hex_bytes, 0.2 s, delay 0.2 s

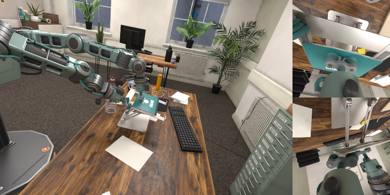R -28 386 663, 82 53 20, -18 -8 98, 0. L 34 402 755, 19 98 -5, 16 2 99, 40. Camera 1191, 7 45 89, 99 -15 0

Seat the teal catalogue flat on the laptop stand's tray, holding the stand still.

800800800800800800FFF77D80D8297E972880E000
